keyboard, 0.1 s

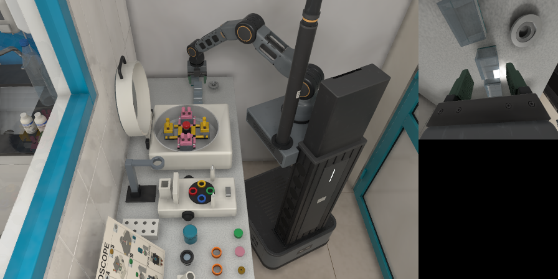R -66 1142 1432, 0 100 0, 100 0 2, 65. Base. Camera 1228, 0 75 67, 100 0 0

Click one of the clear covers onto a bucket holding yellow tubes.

> f5 s1
